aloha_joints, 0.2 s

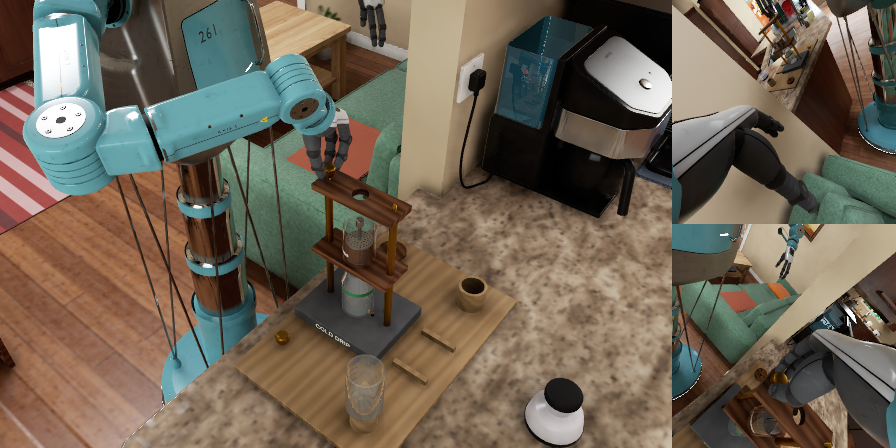R joints 69 54 -70 107 102 -66 -39, 404 -169 335, -1 0 -100, 8 100 0, 16, tips 15 32 124, 21 62 125, 4 63 125. L joints 75 115 -107 105 134 -48 -90, 200 510 244, 0 0 -100, -64 77 0, 96, tips 15 12 123, 21 -106 124, 4 -106 125. Torso joints 581. Base. Camera 772 -912 938, -32 68 -66, 91 42 -1
[1.306, 2.013, -1.876, 1.827, 2.335, -0.837, -1.565, 1.00, 0.015, 0.012, 0.123, 0.021, -0.106, 0.124, 0.004, -0.106, 0.125, 1.207, 0.945, -1.215, 1.864, 1.778, -1.161, -0.686, 0.17, 0.015, 0.032, 0.124, 0.021, 0.062, 0.125, 0.004, 0.063, 0.125, 0.581, 0.000, 0.000, 0.000]

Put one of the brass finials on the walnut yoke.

[1.307, 2.013, -1.876, 1.827, 2.335, -0.837, -1.565, 1.00, 0.015, 0.012, 0.123, 0.021, -0.106, 0.124, 0.004, -0.106, 0.125, 1.201, 0.944, -1.217, 1.863, 1.773, -1.155, -0.689, 0.01, 0.016, 0.046, 0.120, 0.020, 0.053, 0.122, 0.004, 0.057, 0.123, 0.581, 0.000, 0.000, 0.000]
